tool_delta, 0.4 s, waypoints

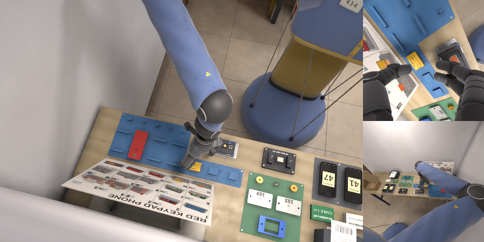R 41 953 255, -6 100 -8, 77 9 63, 50, tips 0 -37 160, 15 35 161, -15 35 161. Base. Camera 1012, -2 92 38, 100 3 0

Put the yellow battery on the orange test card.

R499485510495503557501t500500500i500501500m500500500 B500500500
